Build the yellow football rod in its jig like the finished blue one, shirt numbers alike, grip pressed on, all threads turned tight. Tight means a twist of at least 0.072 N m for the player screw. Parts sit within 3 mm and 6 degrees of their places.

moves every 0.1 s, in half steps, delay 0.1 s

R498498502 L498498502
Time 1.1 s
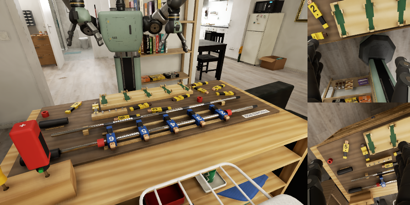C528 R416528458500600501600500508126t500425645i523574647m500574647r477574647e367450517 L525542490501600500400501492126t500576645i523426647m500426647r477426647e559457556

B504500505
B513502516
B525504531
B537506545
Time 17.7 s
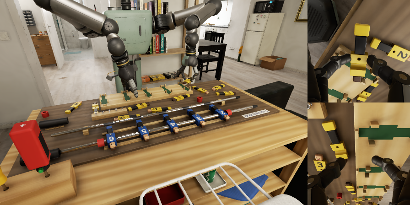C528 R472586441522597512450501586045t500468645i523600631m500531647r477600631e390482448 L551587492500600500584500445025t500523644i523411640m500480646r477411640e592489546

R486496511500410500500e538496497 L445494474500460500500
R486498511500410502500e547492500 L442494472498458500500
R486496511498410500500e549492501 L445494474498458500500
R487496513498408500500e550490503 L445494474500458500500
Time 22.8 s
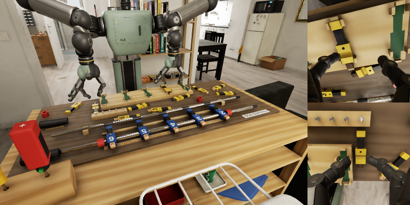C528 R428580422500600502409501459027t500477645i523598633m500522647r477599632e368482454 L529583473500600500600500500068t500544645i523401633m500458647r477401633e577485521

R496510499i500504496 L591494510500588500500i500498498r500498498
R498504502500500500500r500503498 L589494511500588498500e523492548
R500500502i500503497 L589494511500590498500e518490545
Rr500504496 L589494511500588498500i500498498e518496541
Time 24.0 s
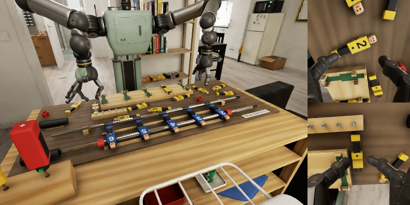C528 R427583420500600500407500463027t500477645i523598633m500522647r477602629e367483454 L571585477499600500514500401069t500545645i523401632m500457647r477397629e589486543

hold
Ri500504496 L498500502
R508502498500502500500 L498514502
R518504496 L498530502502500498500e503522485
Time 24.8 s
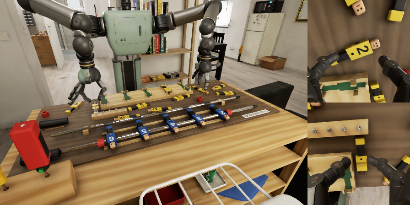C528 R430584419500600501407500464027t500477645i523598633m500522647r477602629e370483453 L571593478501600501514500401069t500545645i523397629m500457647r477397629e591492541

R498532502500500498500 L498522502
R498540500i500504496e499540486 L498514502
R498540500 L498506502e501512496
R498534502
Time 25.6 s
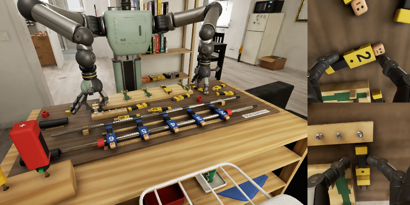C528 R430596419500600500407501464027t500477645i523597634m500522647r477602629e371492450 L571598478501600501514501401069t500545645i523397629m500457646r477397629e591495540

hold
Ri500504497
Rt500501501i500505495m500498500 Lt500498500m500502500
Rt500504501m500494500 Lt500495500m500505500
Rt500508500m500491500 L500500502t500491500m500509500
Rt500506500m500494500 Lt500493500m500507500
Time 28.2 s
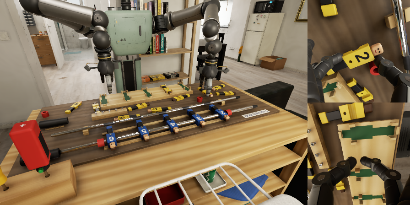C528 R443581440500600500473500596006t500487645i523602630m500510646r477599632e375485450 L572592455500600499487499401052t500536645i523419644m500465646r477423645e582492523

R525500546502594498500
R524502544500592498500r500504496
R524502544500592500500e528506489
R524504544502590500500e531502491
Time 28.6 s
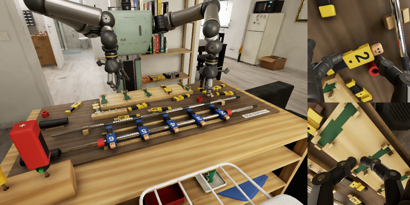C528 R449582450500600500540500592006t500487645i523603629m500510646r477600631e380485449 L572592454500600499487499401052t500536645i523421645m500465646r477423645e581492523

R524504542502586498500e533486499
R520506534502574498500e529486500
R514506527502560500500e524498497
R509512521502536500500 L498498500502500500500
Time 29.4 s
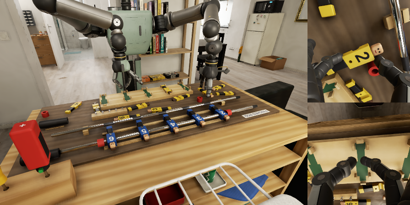C528 R456586461500600500594500535006t500487645i523603629m500510646r477600631e390484447 L572592454500600500487500401052t500536645i523421645m500465646r477423645e581492522

hold
Lt500492499m500514498
L500502502500504498500t500493499m500512498
L501506504500506498500t500494499m500511498
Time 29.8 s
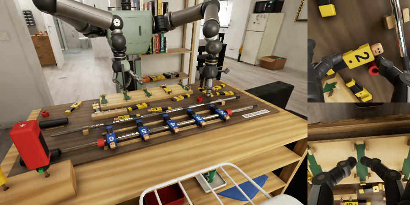C528 R456586461500600500594500535006t500487645i523603629m500510646r477600631e390484447 L572592454500600499487499401053t500536645i523421645m500465646r477423645e581492522

L499514504t500495499m500510498r500499500
L498520502i500500499m500509499r500498500
L498520502i500499499r500497499
L498516500i500497498m500508499r500497499
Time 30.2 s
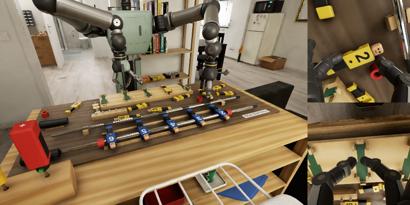C528 R456586461500600500594500535006t500487645i523603629m500510646r477600631e390484447 L572595455500600499485500401053t500536645i523421645m500465646r477421645e581493522

L498512502t500495500i500496498r500497498e503520497
L498508502i500496498r500497498e503520497
Li500497498m500507499r500497498e502512498
hold
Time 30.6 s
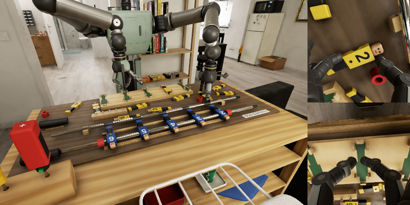C528 R456585461500600500594500535006t500487645i523603629m500510646r477600631e390484447 L572598455500600499485499401054t500537645i523418643m500465646r477418643e582497522

Lt500495499i500498499r500498499
Li500498499r500498499
R500498500t500498500m500503500 Lt500497499m500505499
R506498492498504498500t500495500m500506500 Lt500499500i500501500m500502500r500501500
R515496484495506497500t500491500m500509500 Lt500501500m500499500
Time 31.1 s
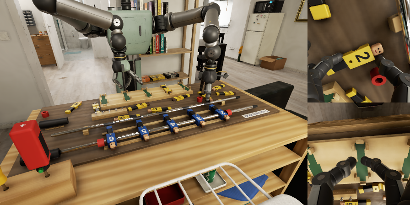C528 R456585460500600500594500535008t500486645i523603629m500512646r477600631e390484447 L572598455500600499485500401054t500537645i523415641m500465646r477415641e582497522

R525494476493508497500t500489500m500511500
R534494468491512498500t500488500m500512500 Lt500501500m500499500
R542492458487516497500t500488500m500512500 Lt500501500m500499500
R545492453485518495500t500488500m500512500 Lt500503500m500496500
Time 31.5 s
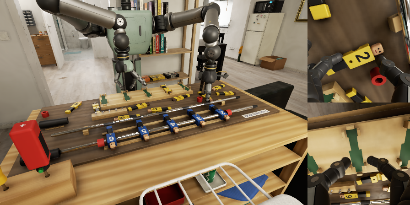C528 R462585454501600495596500527031t500475645i523603629m500524646r477600631e394484447 L572598455501600499485500401056t500538645i523416641m500464646r477417642e582497522

R548492450485518495500t500487500m500512500e548492502 Lt500507500i500494497m500492500r500494497
R550492450485518497500t500487500m500512500 L498494500t500506500i500488493m500491500r500488493
R547490454485516497500t500489500m500510500 L498470502m500492500r500489493
R540492460487514497500 L507446505498506500500i500491494m500498500r500490493
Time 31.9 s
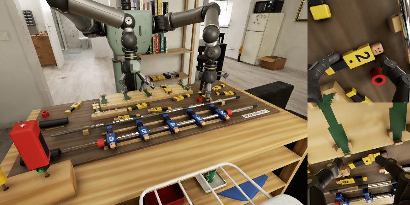C528 R473583442502599483599500514059t500461645i523603629m500538646r477600631e404483447 L572597455501600500485500401069t500543645i523409637m500457646r477409638e582497522

R533494466489512498500 L543442517498534500500i500493495m500501500r500492494
R530496469491510498500 L585448532500564500500i500494495
R523502476492508500500 L610462543502576500500i500495496r500495496
R517508484494506499500 L612470542502578500500
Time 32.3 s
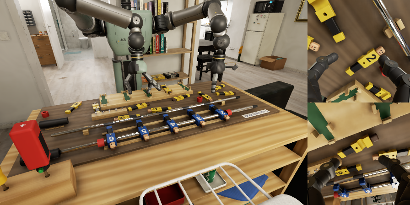C528 R481582434502597476600500505069t500456645i523603629m500542646r477600631e412483447 L585586459500600498454499411071t500544645i523400631m500456646r477400631e585491529

R508510492 L597478537502572500500
R499510496 L579484531502560498500e507502513
L550498521500538498500
L523510513500516500500
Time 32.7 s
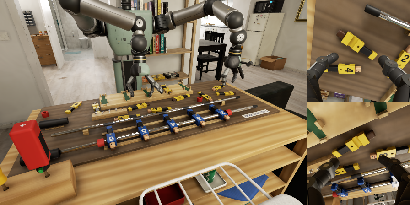C528 R483585432501597474600500503069t500456645i523603629m500542646r477600631e415485447 L605583467499600499418499443070t500544645i523397629m500456646r477398629e588489536

L507508505502506500500
hold
L496498501500500498500
hold
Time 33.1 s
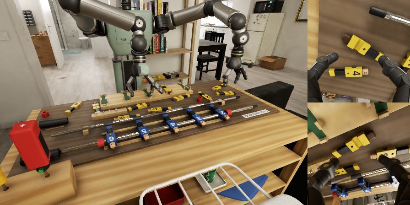C528 R483585432501597474600500503069t500456645i523603629m500542646r477600631e415485447 L607584467499600500416499446070t500545645i523397629m500456646r477398629e588490536

hold
hold
hold
R496514501500502500500
R496530499
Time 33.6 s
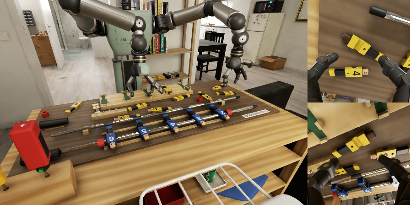C528 R483585432501597474600500503069t500456645i523603629m500542646r477600631e415485447 L607584467500600499416499446070t500545645i523397629m500456646r477398629e588490536

R498542498500502500500e516522496
R498544500
R497540503
R496534501500500500500
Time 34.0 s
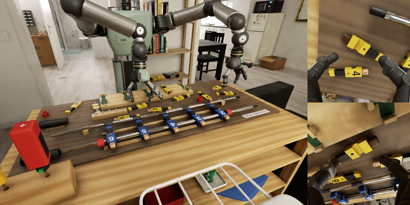C528 R482593432500597474600500502069t500456645i523603629m500543646r477600631e417489446 L607584467500600499416499446070t500545645i523397629m500456646r477398629e588490536

R496524501
R498514500
R498506500
hold
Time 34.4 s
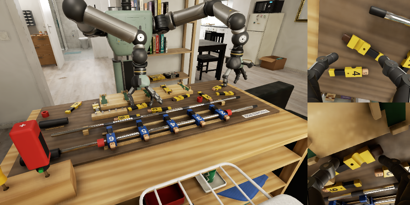C528 R482599432500597474600500502069t500456645i523603629m500543646r477600631e418493445 L607584467500600499416499446070t500545645i523397629m500456646r477398629e588490536

hold
Rt500504500m500496500r500502498
Rt500507500m500493500
Rt500511500m500489500
R498500502t500503500m500497500
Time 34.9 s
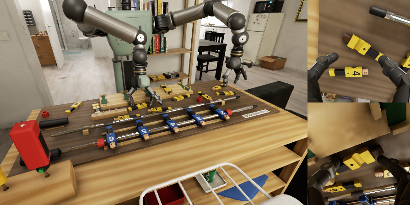C528 R482599432500597474600500502063t500458645i523603629m500539646r477599632e419493445 L607584467500600499416499446070t500545645i523397629m500456646r477398629e588490536

Rt500507499i500496503m500491499r500501499
R498496502t500511498i500494505m500486497r500498502
R498474502t500512498i500494505m500485497r500495504
R498450500500496498500t500512498i500494505m500485497r500494505
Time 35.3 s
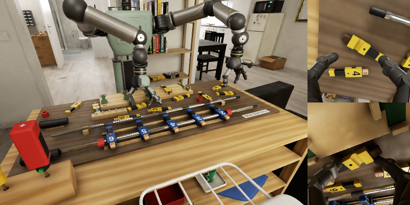C528 R482598432500597474600501502054t500462645i523599632m500534646r477597634e419493445 L607584467500600499416499446070t500545645i523397629m500456646r477398629e588490536

R493444504500474500500i500494505r500494504
R489454507500446500500t500511499i500493505r500495503e456464504
R485470507500426500500i500493504r500497502e443472503
R483484508500416500500i500493504e436486500
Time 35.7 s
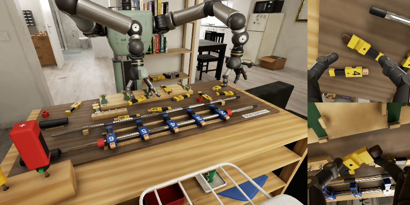C528 R482588433507597475596500529053t500463645i523591638m500534646r477587641e412486446 L607584468500600499416499446070t500545645i523397629m500456646r477398629e588490536

R482492510500410500500i500493504e434496499
R482494510500408500500i500493504e438498500
R482496510498408500500i500493503e445498502
R481496508498410500500e458500503
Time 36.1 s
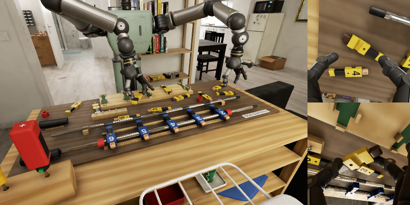C528 R478586435521597486557500582053t500463645i523583643m500534646r477586642e398484447 L607584467500600499416499446070t500545645i523397629m500456646r477398629e588490536

R482496510500408500500i500496502e468498505
R484496510500408500500e480496504
R483498508500410500500e497494503
R486498509500410500500e508494500
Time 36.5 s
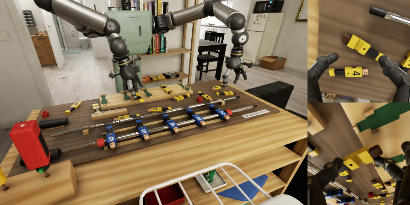C528 R475586437526597502492500600053t500463645i523578645m500534646r477587642e390482448 L607584467500600499416499446070t500545645i523397629m500456646r477398629e588490536

R486498509498408500500e514504497
R484498512498408500500
R484498512500408500500e532502497
R486498509500410500500e542498497
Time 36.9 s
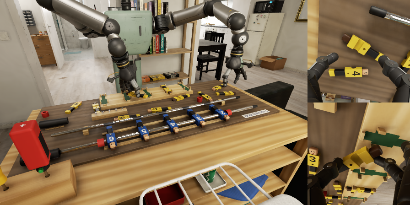C528 R472586440519597518431500572053t500463645i523578645m500534646r477587642e392482448 L607584467500600499416499446070t500545645i523397629m500456646r477398629e588490536

R486498511500408500500e549500497
R487498513498408500500e556492502
R487500513498410500500e556494504
R487498513498408500500e559490507
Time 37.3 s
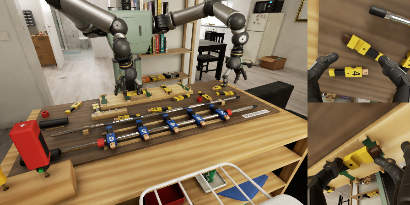C528 R469586442503597526401500512053t500463645i523578645m500534646r477587642e401480448 L607584467500600499416499446070t500545645i523397629m500456646r477398629e588490536

R487498513500410500500e553494506
R487498513500408500500e552488511
R485500514500408500500e545492510
R485500514498410500500e542488513
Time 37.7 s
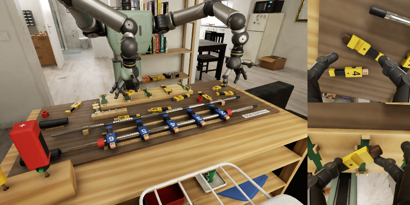C528 R466586444486597522415500447053t500463645i523578645m500534646r477587641e412478450 L607584467500600499416499446070t500545645i523397629m500456646r477398629e588490536

R485500516498412500500e539480518
R485500516498414500500
R489502513500428500500
R490504510500442500500
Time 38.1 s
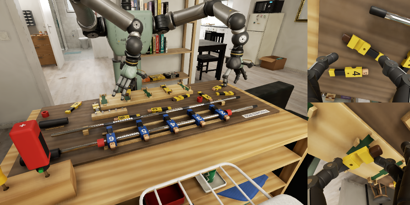C528 R463586447476597509464499407053t500463645i523578645m500534646r477587641e419473453 L607584468500600499416499446070t500545645i523397629m500456646r477398629e588490536

R491508506500464500500
R491512506500482500500
R495508503
hold
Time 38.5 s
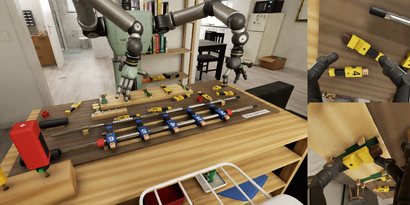C528 R462588448474597503487500401053t500463645i523578645m500534646r477587641e421471455 L607584467500600499416499446070t500545645i523397629m500456646r477398629e588490536

hold
hold
R498502500500500502500
R498506500499502506500
R498512502
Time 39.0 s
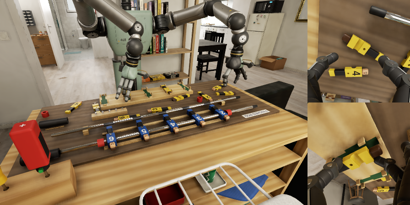C528 R462589448473596503487500401053t500463645i523578645m500534646r477587641e422472455 L607584467500600499416499446070t500545645i523397629m500456646r477398629e588490536

R498516502
R496518501
R498516500
R498512502
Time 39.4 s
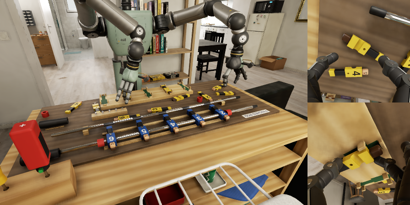C528 R462592448471596503486499401053t500463645i523578645m500534646r477587641e425474454 L607584467500600499416499446070t500545645i523397629m500456646r477398629e588490536

R498506502
hold
hold
hold
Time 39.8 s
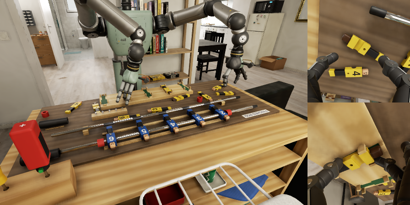C528 R462593448471596503486499401053t500464645i523578645m500534646r477587641e425475454 L607584467500600499416499446070t500545645i523397629m500456646r477398629e588490536

Rt500508499m500489499r500501499
Rt500503500m500496500r500501500
Rt500499500m500500499
Rm500500499r500501499
Rt500499500
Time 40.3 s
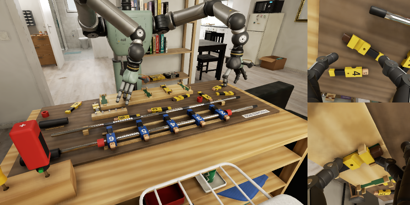C528 R462593448471596503486499401055t500463645i523578645m500535646r477586642e425475454 L607584467500600499416499446070t500545645i523397629m500456646r477398629e588490536

Rt500499500m500501500
Rt500496500m500502500
Rt500492500i500508496m500507501r500506497
R498486500t500488500i500514492m500510501r500510493
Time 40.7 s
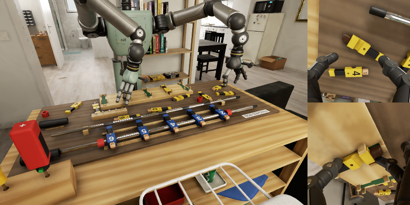C528 R462593448471596503486499401058t500461645i523578645m500537646r477587641e425475454 L607584467500600499416499446070t500545645i523397629m500456646r477398629e588490536

R498470500t500492500i500519488m500508501r500510493
R498456502t500496500i500515490m500504500r500508493
R497456503i500511492r500507494
R496472501i500507495r500507494
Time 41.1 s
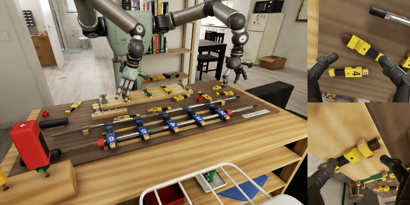C528 R462588448472596503486499401076t500452645i523595635m500546647r477596635e423472455 L607584467500600499416499446070t500545645i523397629m500456646r477398629e588490536

hold
Ri500502498r500504496
Rr500503497
Ri500502498r500503497
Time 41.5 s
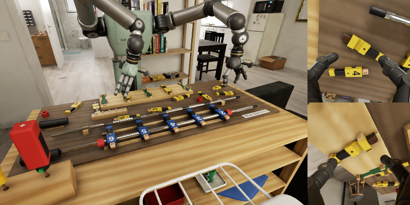C528 R462584448472596503486499401076t500452645i523601631m500546647r477600631e423470456 L607584467500600499416499446070t500545645i523397629m500456646r477398629e588490536

Ri500503497
R497498503
hold
Rr500504496
R496500501
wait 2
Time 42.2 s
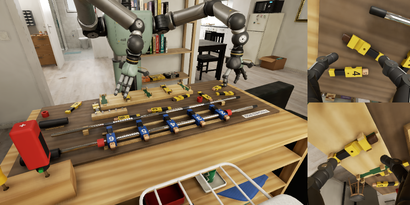C528 R462585448471596503486499401076t500452645i523600631m500546647r477600631e422470456 L607584467500600499416499446070t500545645i523397629m500456646r477398629e588490536

R478496484499516494500t500503500i500502498m500497500r500502498
R454494461497536488500t500506500m500493500
R428490436496558482500t500509500m500490500
R413490423491572479500t500510500i500503497m500489500r500503497e349542469
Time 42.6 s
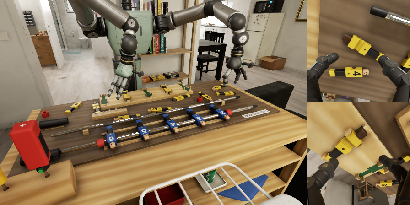C528 R456584442478597506469499405069t500455645i523599632m500542647r477599632e414470454 L607584468500600499416499446070t500545645i523397629m500456646r477398629e588490536

R406488419487576480500t500511500m500489500e341556479
R407490423486576483500t500511500m500488500
R419492432486568485500t500512500m500488500
R439496448488552491500t500512500m500495500
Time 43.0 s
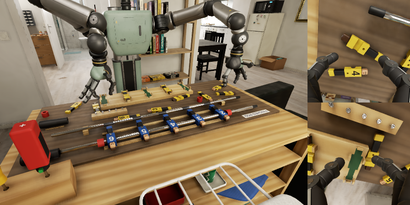C528 R437582425496600505422500437044t500467645i523599632m500528647r477599632e382479451 L607584467500600499416500446070t500545645i523397629m500456646r477398629e588490536

R459506466491532496500t500506500m500495500
R482514486496514499500m500499500
R493512495t500503499i500503497m500493498r500503497e497516495
Rt500502500i500504497m500498500r500504497
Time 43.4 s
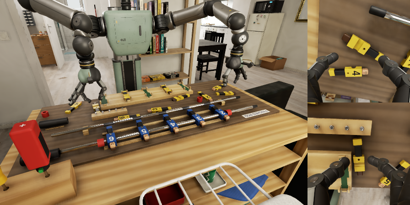C528 R430584419500600501411500455031t500475645i523599632m500523647r477599632e371483453 L607584467500600499416499446070t500545645i523397629m500456646r477398629e588490536

Rt500504499m500496499
Rt500507498i500501499m500492498r500501499
Rt500501500i500502498m500501500r500502498
Ri500501499m500503501r500501499
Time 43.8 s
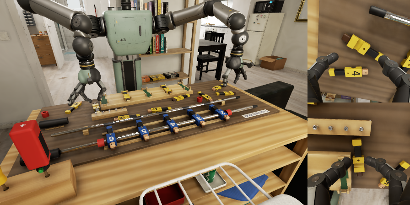C528 R430584419500600500411500454019t500480644i523601631m500516645r477601631e370484453 L607584467500600499416499446070t500545645i523397629m500456646r477398629e588490536

R500498502
R502498502
hold
Rt500499500
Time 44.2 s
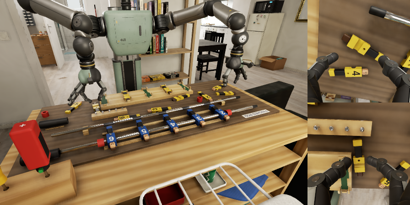C528 R430584419500600500411500454025t500478645i523602629m500520646r477602629e371484453 L607584467500600499416499446070t500545645i523397629m500456646r477398629e588490536

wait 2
R497514505500502498500 L498514502500498500500
R497532507e498528490 L499530504
R497544505e499542486 L498540502502498500500
R498546502e503538485 L498542500e501534487
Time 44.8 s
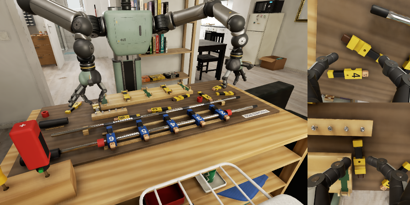C528 R430587419500600500411501455025t500477645i523602629m500521646r477602629e370486452 L607588468500600500416499446070t500545645i523397629m500456646r477398629e588492536

R498542500 L498540502
R498534502498500500500 L499534504
R498524502 L498524502
R499516504 L498514502
